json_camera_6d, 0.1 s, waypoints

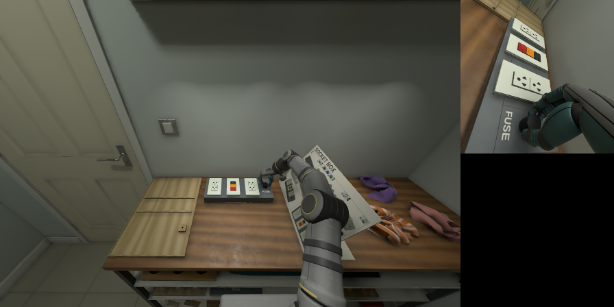R 191 166 828, 5 87 50, -84 -23 49, 18, tips 12 24 104, 20 54 105, 5 54 105. Base. Camera 677, 0 -82 -57
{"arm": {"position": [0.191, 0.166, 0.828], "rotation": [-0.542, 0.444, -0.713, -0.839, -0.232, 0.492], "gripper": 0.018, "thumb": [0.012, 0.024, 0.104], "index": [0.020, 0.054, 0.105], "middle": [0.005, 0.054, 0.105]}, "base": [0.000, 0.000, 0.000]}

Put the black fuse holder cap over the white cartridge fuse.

{"arm": {"position": [0.191, 0.168, 0.829], "rotation": [-0.620, 0.413, -0.668, -0.784, -0.276, 0.557], "gripper": 0.003, "thumb": [0.014, 0.034, 0.101], "index": [0.019, 0.047, 0.103], "middle": [0.005, 0.050, 0.104]}, "base": [0.000, -0.001, 0.000]}
